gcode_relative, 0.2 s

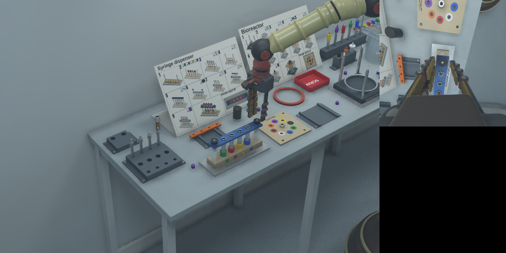R 367 675 160, 1 -1 -100, -98 -19 -1, 38. Base. Camera -1010 1928 1460, 67 -45 -59, -57 -82 -1

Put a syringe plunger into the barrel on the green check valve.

G91 G1 X0.1 Y-0.1 Z13.3
